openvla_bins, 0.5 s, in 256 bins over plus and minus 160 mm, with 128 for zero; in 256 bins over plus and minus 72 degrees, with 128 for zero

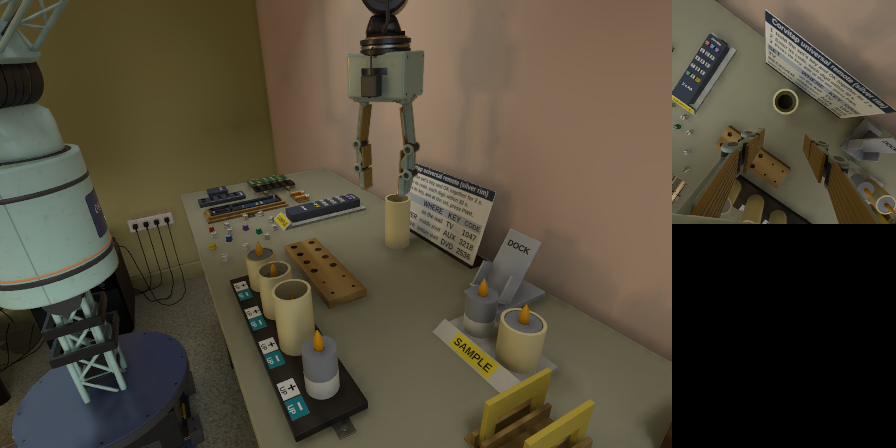R 100 -90 770, 5 91 41, 81 21 -55, 76. Base. Camera 430, -6 -91 -42

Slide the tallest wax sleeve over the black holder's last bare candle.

156 122 174 128 128 128 110 128 128 128
